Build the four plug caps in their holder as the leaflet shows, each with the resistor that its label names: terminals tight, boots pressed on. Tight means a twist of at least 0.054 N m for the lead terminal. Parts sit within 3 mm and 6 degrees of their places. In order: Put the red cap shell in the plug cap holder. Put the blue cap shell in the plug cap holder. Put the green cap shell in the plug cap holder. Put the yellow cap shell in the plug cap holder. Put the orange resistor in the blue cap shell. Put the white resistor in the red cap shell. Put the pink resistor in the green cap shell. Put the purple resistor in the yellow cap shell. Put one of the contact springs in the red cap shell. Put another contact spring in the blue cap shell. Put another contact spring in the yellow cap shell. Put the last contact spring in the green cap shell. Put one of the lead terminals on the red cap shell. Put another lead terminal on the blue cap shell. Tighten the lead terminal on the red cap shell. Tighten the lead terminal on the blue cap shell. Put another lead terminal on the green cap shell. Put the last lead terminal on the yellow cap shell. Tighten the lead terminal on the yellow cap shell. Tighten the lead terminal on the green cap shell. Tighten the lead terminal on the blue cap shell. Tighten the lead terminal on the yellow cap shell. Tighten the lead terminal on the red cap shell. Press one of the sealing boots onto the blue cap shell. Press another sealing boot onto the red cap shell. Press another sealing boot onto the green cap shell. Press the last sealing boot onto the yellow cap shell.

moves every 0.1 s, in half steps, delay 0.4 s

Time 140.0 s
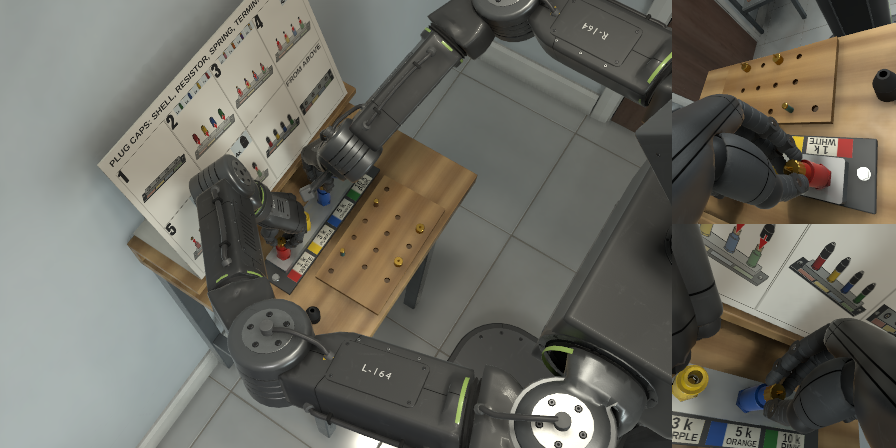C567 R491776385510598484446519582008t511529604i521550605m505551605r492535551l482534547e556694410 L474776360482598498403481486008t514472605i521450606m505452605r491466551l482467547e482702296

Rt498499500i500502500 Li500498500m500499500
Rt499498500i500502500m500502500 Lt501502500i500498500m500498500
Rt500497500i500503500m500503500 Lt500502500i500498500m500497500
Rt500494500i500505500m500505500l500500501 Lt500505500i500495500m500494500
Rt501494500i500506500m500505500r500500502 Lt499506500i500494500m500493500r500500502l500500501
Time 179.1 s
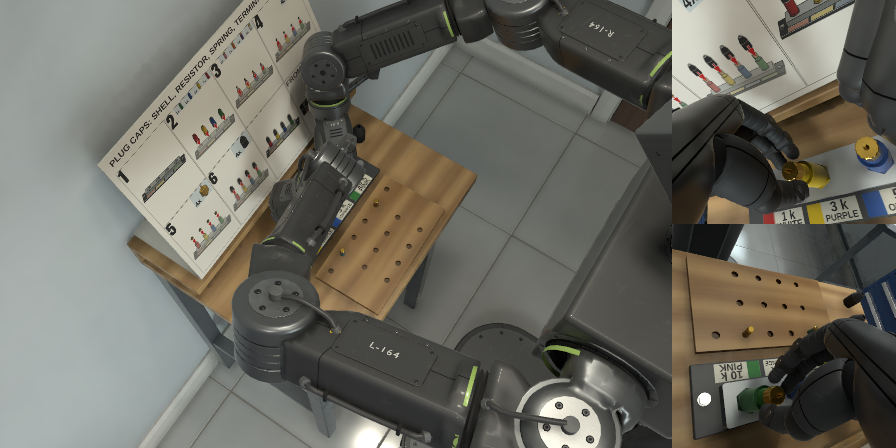C567 R499776397496598518523518404017t513524604i520554605m505554605r492534555l482533550e561702413 L482776372519598496596481478017t512476605i520445605m505446606r491467556l482467550e483695302

R503500500500508500500 L501500499500508500500i500505500
R503500500500512500500t500504500i500495500m500496500 L501498499500512500500t500493499i500506499m500506499
R503498500500516500500i500495500m500495500 L501498499500516500500t500496499i500501500m500502499
R501498499500526500500t500501500i500499500m500499500 L501498499500526500500t501492498i500502499m500504498r500499499e497492497
R500500497500542500500t500505499i499498499m500499499r500500499l500500499 L501500499500542500500r500500498l501500498
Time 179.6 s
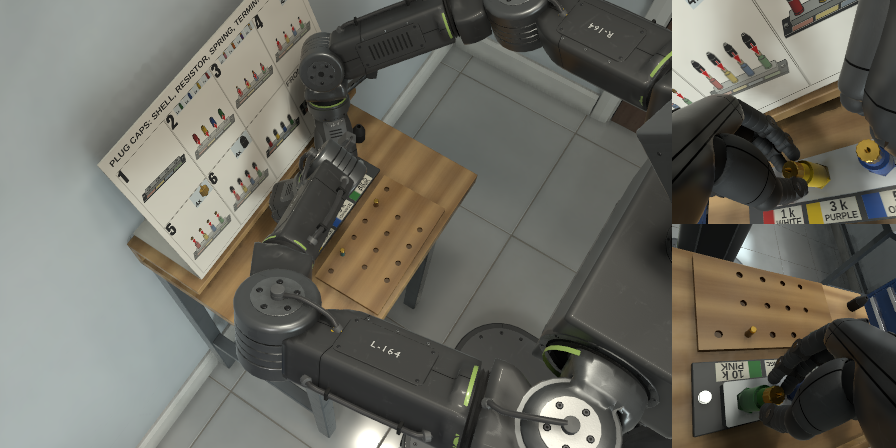C567 R499776397496598518522519404012t513526604i520551605m505551605r492534555l482533550e561702413 L482776372518598496596481477010t513472605i520449606m505450606r491467556l482467550e483695302

R500500500501576499500i499499499m500500499r500500498l500500498e531488526 L503498500500576500500t500493498i499503499r500500497
R500500500501610501500t501507498i499497499m500497499 L503498500501608499500
R500498500501634501500r500500498l500500498e548466543 L504498501501632499500r500500498l500500498e486476469
R500498500500644503500r500500498 L504498501501642499500
R500498503499640501500r500500498 L503498500503638500500
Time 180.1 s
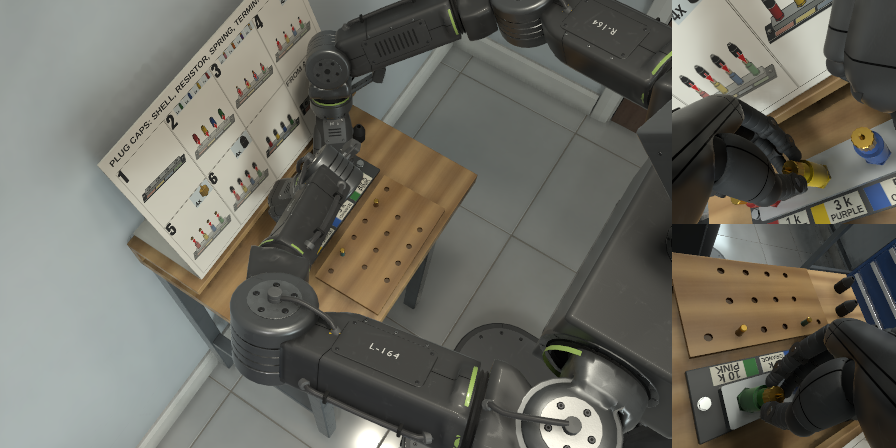C567 R499776397501598519497519402010t512527605i520549605m505550605r492534554l482533549e565701416 L482776372517598491587481454009t513471605i520449605m505450606r491466554l482467548e482693299

R501498501497632503500 L503498500503630500500
R501498499497626503500e508468509 L503496500503626500500t498494498i500504499m501500500r500499499
R501498499500626503500e507500504 L503498500503626500500
R503498500500630503500 L504498499504630499500
R501498501500638503500 L506498497503636497500
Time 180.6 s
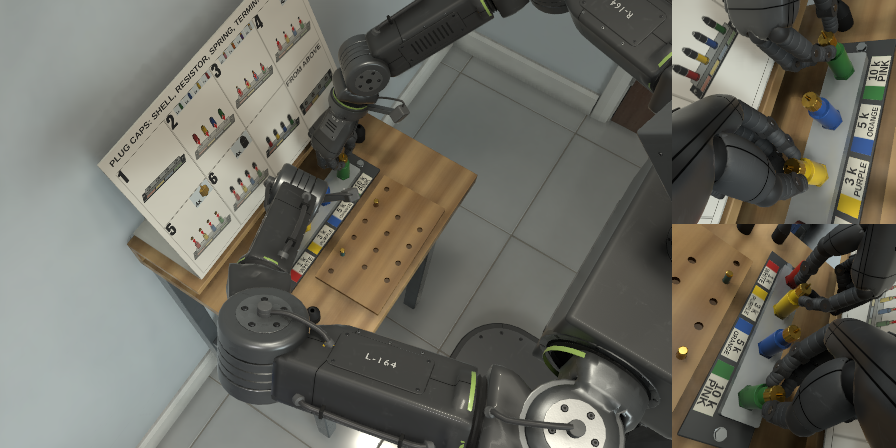C567 R499776398518598511417521448009t512527604i520549606m506550605r492534552l482533547e572692423 L482776372502598479511479403008t514471605i520448606m505452605r491467552l482467546e480689294

R500498503503644503500t503506499l500501499e478528483 L506498497503642497500
R501498501503648503500e462524473 L506498497501646499500e541534577
R503498500503630503500 L506498497501630499500
R503498500503586500500e469510477 L506498497500586500500
R503498500501544499500 L504498496500544500500
